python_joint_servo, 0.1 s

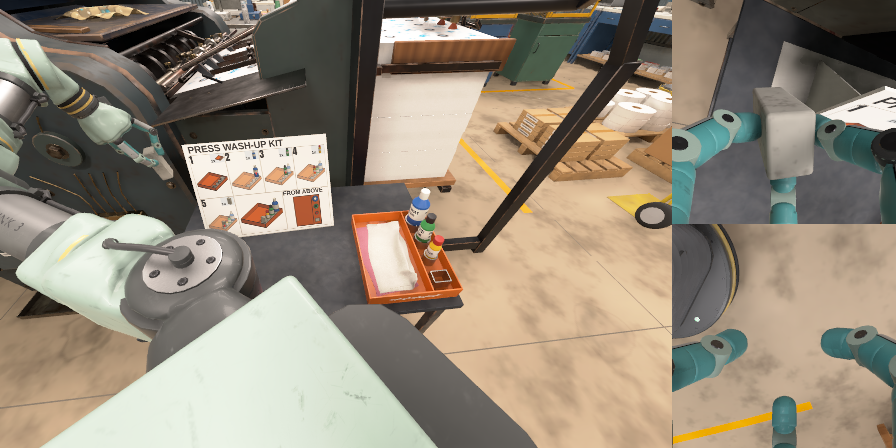R joints 122 79 -114 138 -117 111 -73, 302 -352 202, 0 -2 -100, 8 -100 2, 55, tips 0 -35 146, 31 18 146, -31 18 146. L joints 85 125 -71 66 -114 110 -75, 56 796 264, 34 7 -94, 90 27 35, 26, tips 0 22 146, 20 -12 147, -15 -9 146. Torso joints 266. Base. Head 49 48. Camera 73 61 600, 44 50 -74, 75 -66 0
right.servo_j([2.125, 1.380, -1.988, 2.416, -2.050, 1.940, -1.269])
right.gripper.move(0.055)
right.move_thumb(0.000, -0.035, 0.146)
right.move_index(0.031, 0.018, 0.146)
right.move_middle(-0.031, 0.018, 0.146)
left.servo_j([1.475, 2.175, -1.237, 1.159, -1.989, 1.914, -1.307])
left.gripper.move(0.026)
left.move_thumb(0.000, 0.022, 0.146)
left.move_index(0.020, -0.012, 0.147)
left.move_middle(-0.015, -0.009, 0.146)
torso.move(0.266)
base.move(0.000, 0.000, 0.000)
head.move(0.853, 0.839)

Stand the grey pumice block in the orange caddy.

right.servo_j([2.133, 1.379, -1.984, 2.414, -2.044, 1.948, -1.275])
right.move_thumb(0.000, -0.036, 0.146)
right.move_index(0.032, 0.018, 0.146)
left.servo_j([1.395, 2.244, -1.066, 1.399, -2.024, 2.014, -1.042])
left.gripper.move(0.011)
left.move_thumb(0.000, 0.007, 0.139)
left.move_index(-0.001, 0.004, 0.134)
left.move_middle(0.001, 0.000, 0.137)
torso.move(0.263)
